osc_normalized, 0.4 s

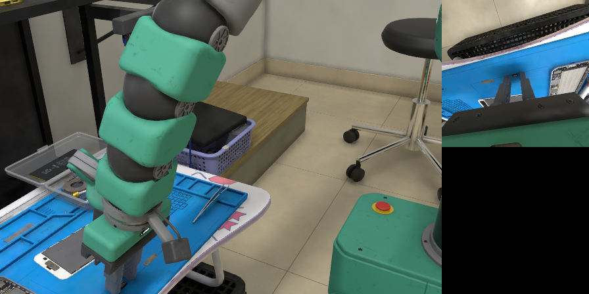R 420 561 432, 26 0 -96, 2 100 1, 20. Camera 57 906 879, 45 -76 -46, -86 -50 -1

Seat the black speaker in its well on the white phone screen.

[-0.004, -0.002, 0.000, 0.000, 0.000, 0.000, 0.69]
